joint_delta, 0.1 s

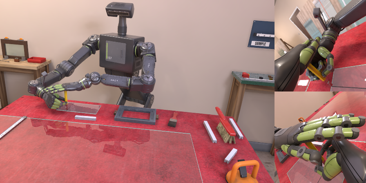R joints 59 6 -27 29 99 -84 -19, 564 -10 50, -61 69 -40, 74 67 2, 3, tips 18 33 107, 19 58 108, 6 46 62, -10 43 56, -22 42 51. L joints 62 27 -72 94 36 -35 33, 578 -39 67, 34 -32 -88, -64 61 -47, 29, tips 56 -104 74, 26 -143 97, 5 -153 102, -18 -145 98, -40 -123 86. Torso joints 349. Base. Camera 1465 870 593, -84 -42 -35, -47 88 7

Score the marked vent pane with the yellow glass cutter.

R504498500490500499495497t500505497i502492495m500500500r500499500l500500500 L486498497488491513499501t500501501i500500500m500500500r500500499l500500500 B500500500
